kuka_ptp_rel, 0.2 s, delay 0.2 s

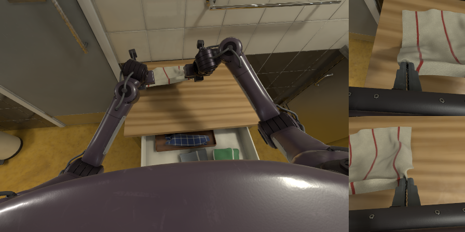R joints 37 24 -27 91 -76 -63 101, 609 -149 264, 52 5 -86, 6 -100 -3, 2. L joints 20 8 -30 99 7 -87 28, 592 88 258, 52 4 -86, 7 -100 0, 2. Torso joints 767. Base. Camera 121 -8 784, 47 -5 -88, -11 -99 0

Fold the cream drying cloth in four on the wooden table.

R: PTP_REL {A1 9.62, A2 7.80, A3 -12.33, A4 6.96, A5 -1.02, A6 7.48, A7 13.19}
R: GRIP(3.8)
L: PTP_REL {A1 -0.33, A2 0.97, A3 0.50, A4 5.07, A5 -0.33, A6 -2.57, A7 -0.61}
L: GRIP(2.9)
SET_torso({t1 1.8})
